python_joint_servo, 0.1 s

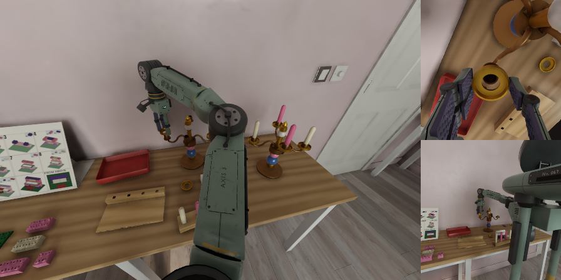R joints 29 112 -86 65 108 -103 99, 827 65 216, 0 0 -100, -87 -50 0, 50. Torso joints 576. Base. Camera 241 -19 561, 78 -18 -59, -22 -98 0
arm.servo_j([0.499, 1.953, -1.497, 1.131, 1.892, -1.793, 1.728])
arm.gripper.move(0.050)
torso.move(0.576)
base.move(0.000, 0.000, 0.000)

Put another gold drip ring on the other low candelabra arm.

arm.servo_j([0.482, 1.944, -1.513, 1.120, 1.880, -1.803, 1.726])
arm.gripper.move(0.041)
